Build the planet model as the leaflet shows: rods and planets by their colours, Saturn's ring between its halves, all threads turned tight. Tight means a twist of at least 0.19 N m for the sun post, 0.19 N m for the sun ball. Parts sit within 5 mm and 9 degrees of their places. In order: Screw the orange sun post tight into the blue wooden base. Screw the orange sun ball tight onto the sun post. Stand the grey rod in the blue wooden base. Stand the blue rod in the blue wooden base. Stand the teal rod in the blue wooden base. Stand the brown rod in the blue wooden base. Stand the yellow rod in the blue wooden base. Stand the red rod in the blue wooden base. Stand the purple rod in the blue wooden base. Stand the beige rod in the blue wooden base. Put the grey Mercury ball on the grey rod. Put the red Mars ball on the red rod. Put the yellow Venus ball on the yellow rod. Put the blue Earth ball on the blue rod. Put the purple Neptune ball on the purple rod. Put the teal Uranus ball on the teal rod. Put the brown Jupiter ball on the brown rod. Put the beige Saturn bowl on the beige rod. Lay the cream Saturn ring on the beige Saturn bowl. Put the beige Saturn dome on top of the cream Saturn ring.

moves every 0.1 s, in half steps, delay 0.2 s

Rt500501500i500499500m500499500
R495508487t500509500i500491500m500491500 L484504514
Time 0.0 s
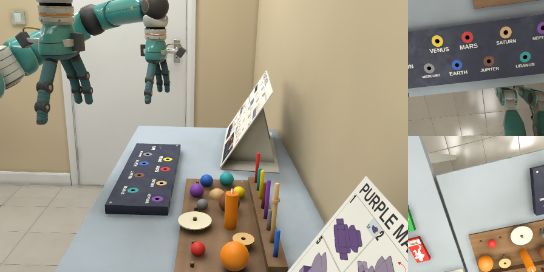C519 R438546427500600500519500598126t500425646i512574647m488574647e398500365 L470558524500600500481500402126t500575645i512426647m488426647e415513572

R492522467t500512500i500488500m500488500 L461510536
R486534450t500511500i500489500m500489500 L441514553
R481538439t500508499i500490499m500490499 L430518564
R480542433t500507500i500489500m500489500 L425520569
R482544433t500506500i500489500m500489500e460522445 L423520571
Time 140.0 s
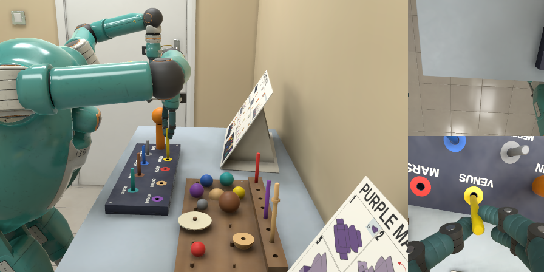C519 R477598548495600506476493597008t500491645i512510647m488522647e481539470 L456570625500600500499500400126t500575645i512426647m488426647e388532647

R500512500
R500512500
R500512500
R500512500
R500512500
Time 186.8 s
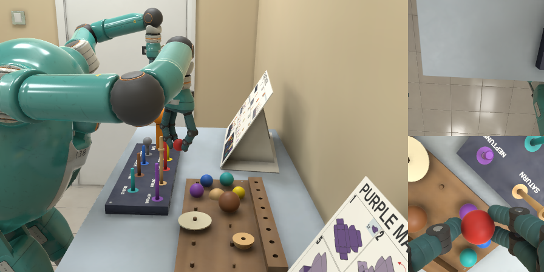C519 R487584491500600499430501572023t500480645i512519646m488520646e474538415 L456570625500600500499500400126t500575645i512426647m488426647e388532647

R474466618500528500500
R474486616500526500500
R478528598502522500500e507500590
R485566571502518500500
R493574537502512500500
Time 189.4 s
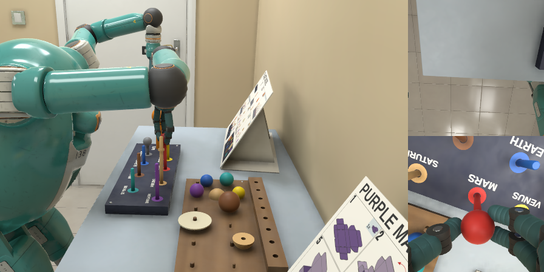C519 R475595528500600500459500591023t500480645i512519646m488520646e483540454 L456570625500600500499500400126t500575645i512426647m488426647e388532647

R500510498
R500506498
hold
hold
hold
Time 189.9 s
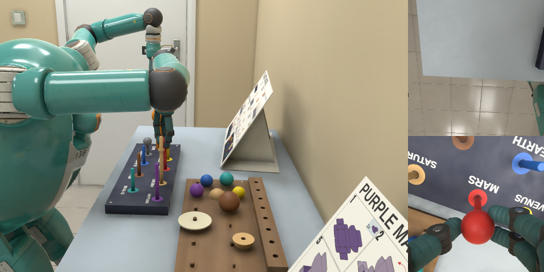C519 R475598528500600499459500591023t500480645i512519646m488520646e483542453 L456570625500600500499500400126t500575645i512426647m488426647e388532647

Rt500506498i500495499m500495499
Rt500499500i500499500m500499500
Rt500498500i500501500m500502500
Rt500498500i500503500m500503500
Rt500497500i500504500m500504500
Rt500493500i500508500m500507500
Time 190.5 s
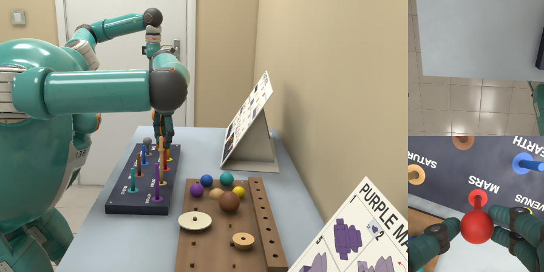C519 R475598528500600500459500591026t500477645i512520647m488521647e483542453 L456570625500600500499500400126t500575645i512426647m488426647e388532647

Rt500494500
hold
hold
Rm500501500
R500494500
R500482500
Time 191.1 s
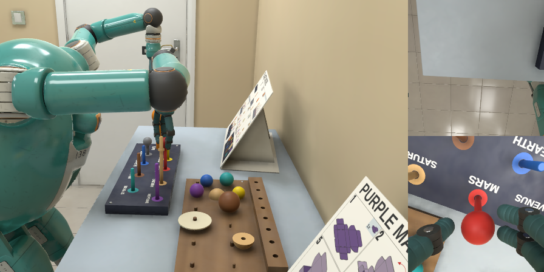C519 R475598528500600500459500591040t500471645i512528647m488528647e483542453 L456570625500600500499500400126t500575645i512426647m488426647e388532647

R500466500
R500452500
R513450490
R540458473
R570484454500502500500e498490451
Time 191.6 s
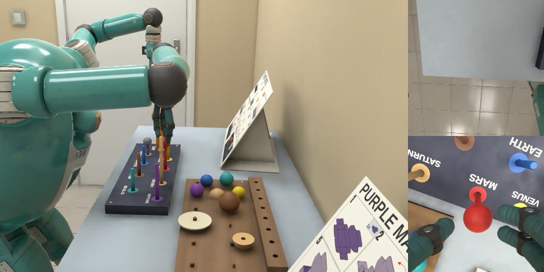C519 R475590528500600500459500591041t500471645i512528647m488528647e483537453 L456570625500600500499500400126t500575645i512426647m488426647e388532647

R590514438500504500500e497508439
R601536430500506500500e497524441
R603546430500506500500e495528445
R601548432500506500500e495526457
R601548432500506498500e494526463
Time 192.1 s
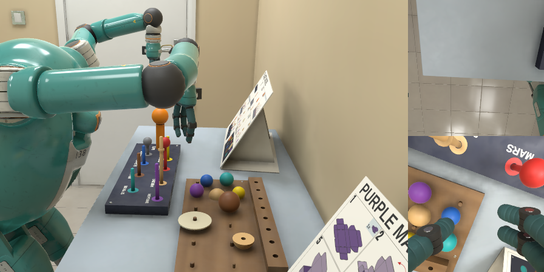C519 R494590515500600500462500592041t500471645i512528647m488528647e482538441 L456570625500600500499500400126t500575645i512426647m488426647e388532647

R599550431e495526473
R595550435500504498500
R579550447500504500500
R555546462
R531532480
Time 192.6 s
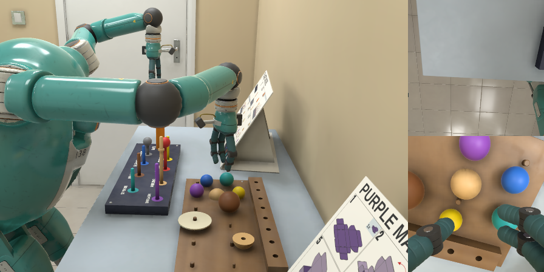C519 R523604496500600500466500594041t500471645i512528647m488528647e481547433 L456570625500600500499500400126t500575645i512426647m488426647e388532647

R513516492
hold
hold
hold
R500520500500502500500
R500540500
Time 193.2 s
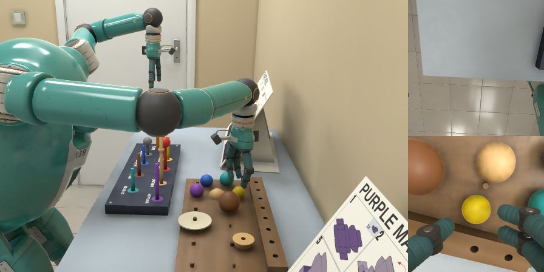C519 R529610492500600500467500594041t500471645i512528647m488528647e481549434 L456570625500600500499500400126t500575645i512426647m488426647e388532647

R500550500
R500542498
R500526500
hold
hold
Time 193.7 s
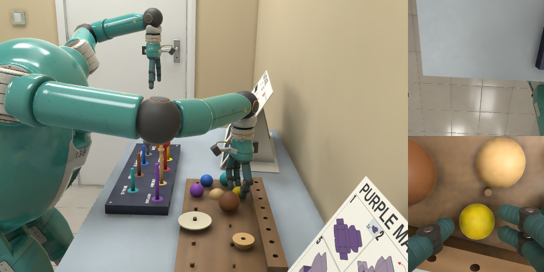C519 R529619491500600500467500595041t500471645i512528647m488528647e481554434 L456570625500600500499500400126t500575645i512426647m488426647e388532647

hold
Rt500508500i500491500m500492500
Rt500502500i500498500m500499500
Rt500506499i500495499m500495499
Rt500505500i500495500m500495500
Rt500505500m500495500
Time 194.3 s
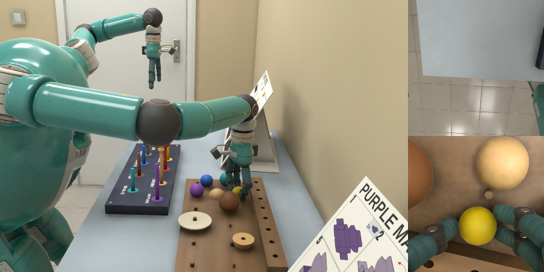C519 R529620492500600500467500595033t500475645i512524647m488525646e481554434 L456570625500600500499500400126t500575645i512426647m488426647e388532647

Rt500500501i500499500m500501500
Rt500505498i500497499m500497499
Rt500510496i500493497m500493498
Rt500513495i500491497m500491497
Ri500491497m500491497
R500496500t500512496i500489497m500489497
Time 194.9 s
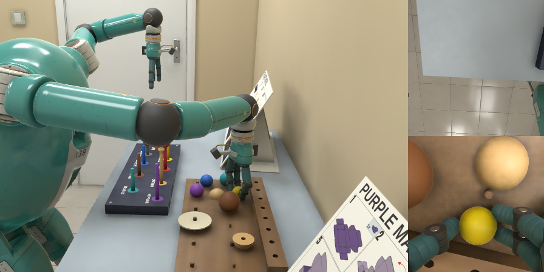C519 R529620492500600500467500595028t500477645i512522647m488523646e481554434 L456570625500600500499500400126t500575645i512426647m488426647e388532647

R500486500
R500472500
R500462500i500490497m500490497
R488456513500502500500e502470498
R470454535500504500500
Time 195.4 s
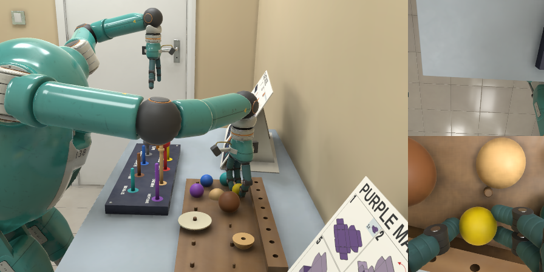C519 R529617492500600500467500594027t500478645i512522646m488522646e481553434 L456570625500600500499500400126t500575645i512426647m488426647e388532647

R451458558500504500500
R434462579500506500500
R425470586498508500500
R423474589500508500500
R423474589500508500500
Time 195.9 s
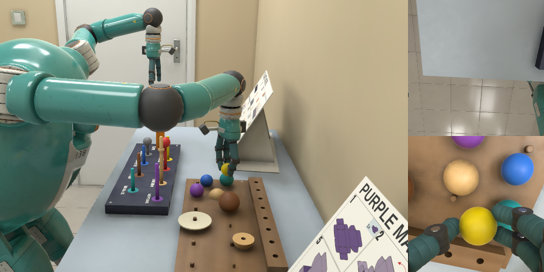C519 R517605505501600500471500596027t500478645i512522646m488523646e482546440 L456570625500600500499500400126t500575645i512426647m488426647e388532647

R422474591500510500500e502482565
R422476591500510500500e500480570
R422476591500508500500
R425476588500508502500
R430476582502508500500
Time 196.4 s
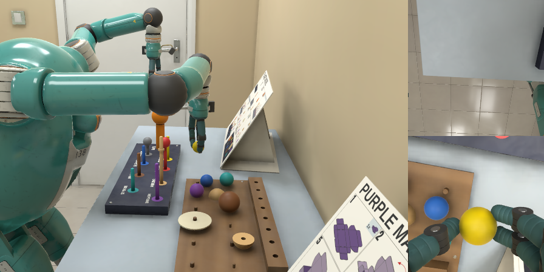C519 R498598527501600500479501598027t500478645i512522646m488523646e483543453 L456570625500600500499500400126t500575645i512426647m488426647e388532647

R439480571502506500500
R451484555
R470490535
R488496515
hold
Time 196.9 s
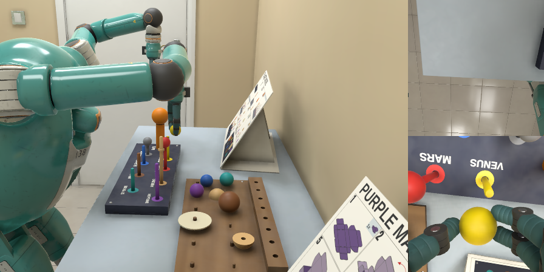C519 R480593548501600500484500599027t500478645i512522646m488522646e480539473 L456570625500600500499500400126t500575645i512426647m488426647e388532647

hold
hold
hold
R496502500
R492502499
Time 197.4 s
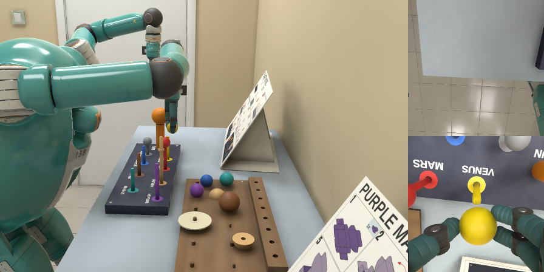C519 R479593549501600500484500599027t500478645i512522646m488522646e480539474 L456570625500600500499500400126t500575645i512426647m488426647e388532647

R490504497500502500500
R490504497
R490504499
R490504499
R492506499
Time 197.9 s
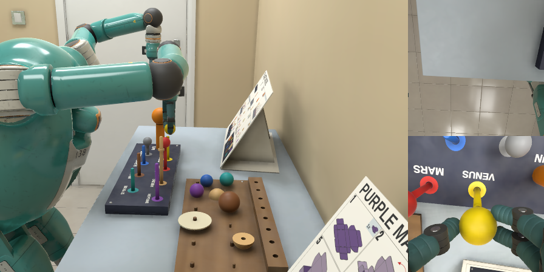C519 R476593548501600500485500599027t500478645i512522646m488522646e480540473 L456570625500600500499500400126t500575645i512426647m488426647e388532647

R494508499
R496510500
R498510500
R500510500
R500510500
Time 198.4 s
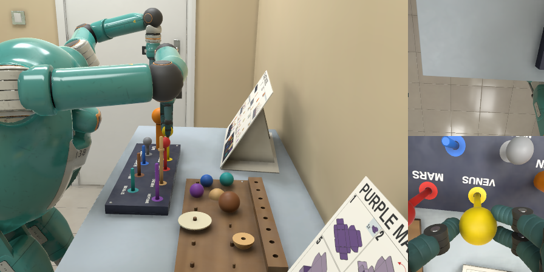C519 R475595548501600500485500599027t500478645i512522646m488522646e480541473 L456570625500600500499500400126t500575645i512426647m488426647e388532647

R500512500
R502512500
R502512500e500498500
R500510500
hold
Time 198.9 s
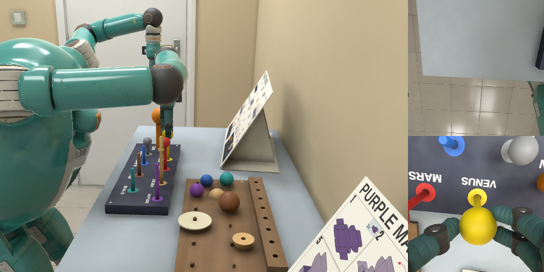C519 R475599548500600500485500599027t500478645i512522646m488522646e480543473 L456570625500600500499500400126t500575645i512426647m488426647e388532647

R500502500
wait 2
Rt500506499i500495499m500495499
Rt500501500i500499500m500499500
Rt500499500i500502500m500502500
Rt500498500i500503500m500503500
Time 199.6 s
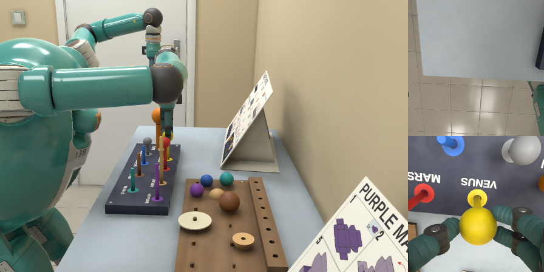C519 R475599548501600500485500599028t500477645i512522646m488523646e480542473 L456570625500600500499500400126t500575645i512426647m488426647e388532647

Rt500497500i500504500m500504500
Rt500494500i500506500m500506500
Rm500504500
hold
Rt500498500m500501500
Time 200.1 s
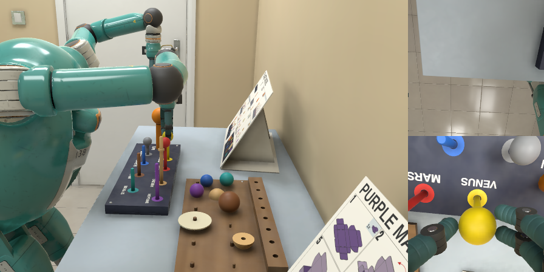C519 R475599548501600500485500599038t500472646i512527647m488528647e480542473 L456570625500600500499500400126t500575645i512426647m488426647e388532647

hold
R500494500
R500482500
R500464500
R500448500
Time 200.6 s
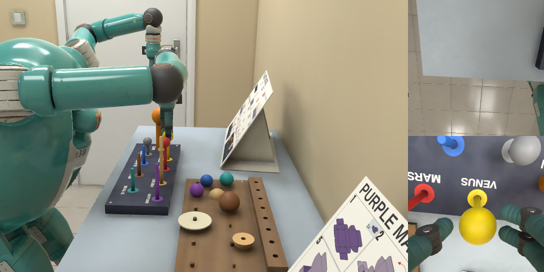C519 R475598548501600500485500599043t500469646i512530647m488529647e480542473 L456570625500600500499500400126t500575645i512426647m488426647e388532647

R512452483
R536472454
R559496427500502500500
R574514408500506500500
R579528401500506502500
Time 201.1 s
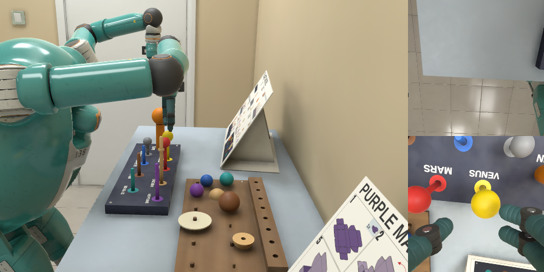C519 R480589542501600500485500599043t500469646i512530647m488529647e482538464 L456570625500600500499500400126t500575645i512426647m488426647e388532647

R579534401500506502500e505518410
R576544406498506500500e499520421
R569558416498506500500e496528433
R552564436500504500500
R531564461500504500500
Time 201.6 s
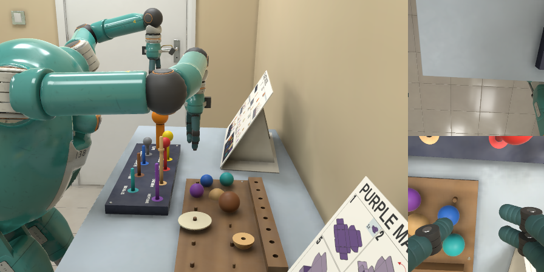C519 R499596519500600500490500600043t500469646i512530647m488529647e483542445 L456570625500600500499500400126t500575645i512426647m488426647e388532647

R514546486
R502522496
hold
R500500500
hold
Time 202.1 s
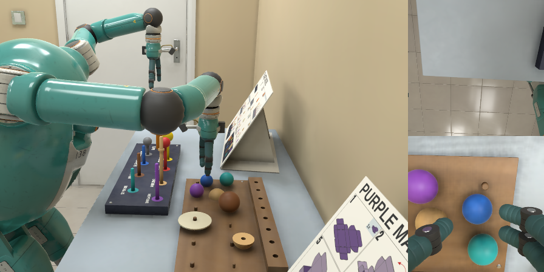C519 R507609509500600500493500600043t500469646i512530647m488529647e482549438 L456570625500600500499500400126t500575645i512426647m488426647e388532647

R500512500
R500532500
R502546500
R502548500
R502536500500500498500
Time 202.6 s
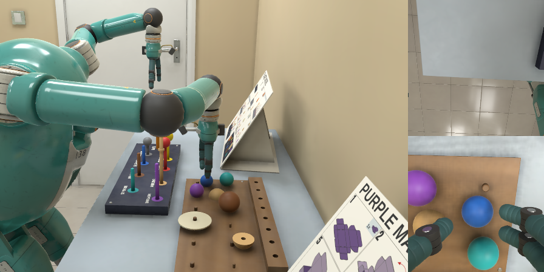C519 R507612509500600500493500600043t500469646i512530647m488529647e482551438 L456570625500600500499500400126t500575645i512426647m488426647e388532647

hold
hold
R500500500
hold
Rt500509500i500491500m500492500
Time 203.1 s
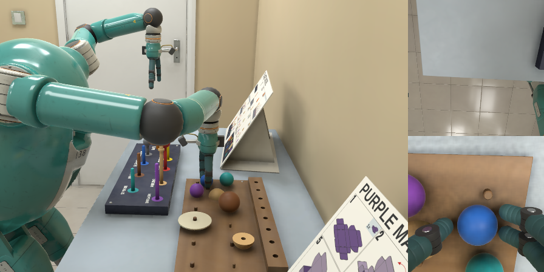C519 R507620509501600500493500600043t500469646i512530647m488529647e482555439 L456570625500600500499500400126t500575645i512426647m488426647e388532647

Rt500502500i500498500m500499500
Rt500507498i500495499m500495499
Rt500505500i500495500m500495500
Rt500505500m500495500
Rt500499500i500499500m500501500
Rt500504498i500497498m500498499
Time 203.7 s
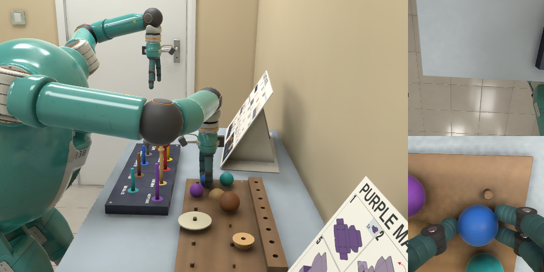C519 R507620509501600500493500600032t500475646i512525647m488524647e482555438 L456570625500600500499500400126t500575645i512426647m488426647e388532647

Rt500510496i500493497m500494498
Rt500513496i500491497m500491498
hold
R500494500t500512497i500490498m500491498
R500486500
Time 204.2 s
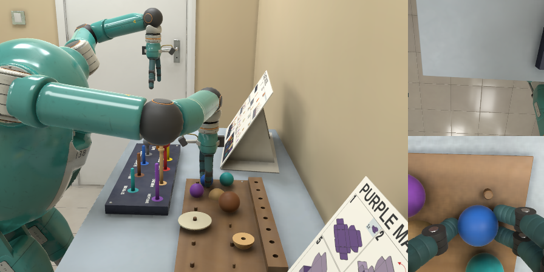C519 R507620509501600500493500600030t500476645i512524646m488523646e482555438 L456570625500600500499500400126t500575645i512426647m488426647e388532647

R500474500
R500462500
R496444502
R491428507500498500500e502454502
R476416515
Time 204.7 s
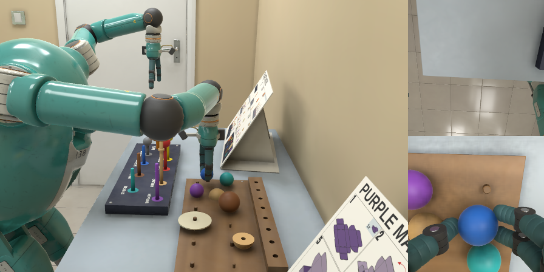C519 R507613509501600500493500600030t500477645i512524646m488523646e482553438 L456570625500600500499500400126t500575645i512426647m488426647e388532647

R456408529500496500500
R436418543
R421434553500496502500
R410452560498496502500
R406462563500494500500
